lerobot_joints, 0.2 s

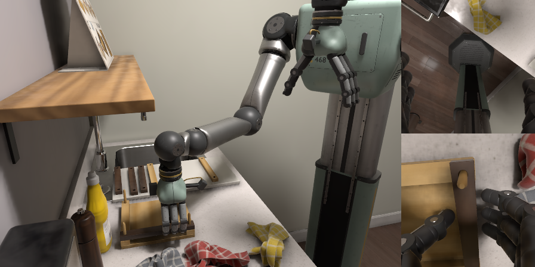R joints 31 -2 -5 67 9 -98 -62, 640 -198 959, 1 0 -100, 52 85 1, 30, tips 0 -25 145, 23 24 147, 0 23 146, -23 23 146. L joints 133 23 -104 120 -73 36 -82, 406 64 1327, 0 0 -100, 0 -100 0, 126, tips 0 76 145, 23 -74 147, 0 -74 147, -23 -74 147. Torso joints 939. Base. Camera 1057 343 1465, -66 -67 -33, -71 70 -1
{"right_j1.pos": 30.9, "right_j2.pos": -1.8, "right_j3.pos": -5.3, "right_j4.pos": 67.5, "right_j5.pos": 8.5, "right_j6.pos": -97.6, "right_j7.pos": -61.6, "right_grip.pos": 24, "right_thumb_x.pos": 0.0, "right_thumb_y.pos": -24.9, "right_thumb_z.pos": 144.7, "right_index_x.pos": 23.0, "right_index_y.pos": 23.8, "right_index_z.pos": 146.5, "right_middle_x.pos": 0.0, "right_middle_y.pos": 23.1, "right_middle_z.pos": 146.4, "right_ring_x.pos": -23.0, "right_ring_y.pos": 23.2, "right_ring_z.pos": 146.4, "left_j1.pos": 132.8, "left_j2.pos": 23.2, "left_j3.pos": -103.8, "left_j4.pos": 120.2, "left_j5.pos": -72.9, "left_j6.pos": 35.6, "left_j7.pos": -82.4, "left_grip.pos": 100, "left_thumb_x.pos": 0.0, "left_thumb_y.pos": 75.8, "left_thumb_z.pos": 144.9, "left_index_x.pos": 23.0, "left_index_y.pos": -74.1, "left_index_z.pos": 146.5, "left_middle_x.pos": 0.0, "left_middle_y.pos": -74.1, "left_middle_z.pos": 146.5, "left_ring_x.pos": -23.0, "left_ring_y.pos": -74.1, "left_ring_z.pos": 146.5, "t1.pos": 939.3, "forward.pos": 0.0, "left.pos": 0.0, "turn_left.pos": 0.0}

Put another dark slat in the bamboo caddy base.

{"right_j1.pos": 31.2, "right_j2.pos": -1.6, "right_j3.pos": -5.2, "right_j4.pos": 69.1, "right_j5.pos": 8.6, "right_j6.pos": -99.7, "right_j7.pos": -61.4, "right_grip.pos": 22, "right_thumb_x.pos": 0.0, "right_thumb_y.pos": -23.9, "right_thumb_z.pos": 144.5, "right_index_x.pos": 23.0, "right_index_y.pos": 23.2, "right_index_z.pos": 146.5, "right_middle_x.pos": 0.0, "right_middle_y.pos": 22.6, "right_middle_z.pos": 146.3, "right_ring_x.pos": -23.0, "right_ring_y.pos": 22.7, "right_ring_z.pos": 146.3, "left_j1.pos": 132.8, "left_j2.pos": 23.2, "left_j3.pos": -103.8, "left_j4.pos": 120.2, "left_j5.pos": -72.9, "left_j6.pos": 35.6, "left_j7.pos": -82.4, "left_grip.pos": 100, "left_thumb_x.pos": 0.0, "left_thumb_y.pos": 75.8, "left_thumb_z.pos": 144.9, "left_index_x.pos": 23.0, "left_index_y.pos": -74.1, "left_index_z.pos": 146.5, "left_middle_x.pos": 0.0, "left_middle_y.pos": -74.1, "left_middle_z.pos": 146.5, "left_ring_x.pos": -23.0, "left_ring_y.pos": -74.1, "left_ring_z.pos": 146.5, "t1.pos": 939.3, "forward.pos": -0.1, "left.pos": 0.2, "turn_left.pos": 0.0}
